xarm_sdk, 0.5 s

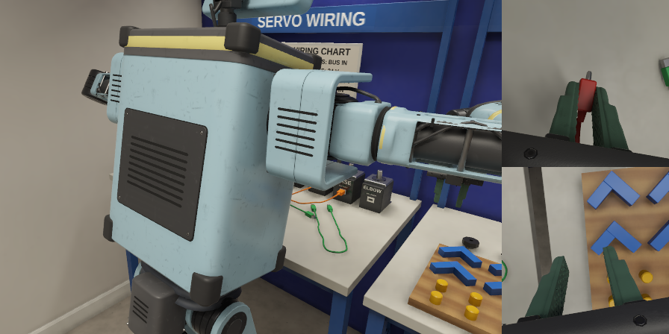R 394 -405 222, 30 5 -95, 14 -99 -1, 36. L 379 705 88, 28 40 -87, 82 -57 0, 15. Base. Camera -494 -508 566, 73 60 -34, 64 -77 2
right.set_servo_cartesian([394.0, -404.9, 222.0, -179.6, -17.9, 7.7])
right.set_gripper_position(280)
left.set_servo_cartesian([378.6, 704.9, 88.0, 179.9, -29.5, 55.3])
left.set_gripper_position(114)
base.move(0.0, 0.0, 0.0)

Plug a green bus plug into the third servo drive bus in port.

right.set_servo_cartesian([394.2, -405.0, 221.8, -179.6, -17.9, 7.7])
left.set_servo_cartesian([358.5, 756.8, 36.5, 180.2, -29.8, 77.5])
left.set_gripper_position(0)
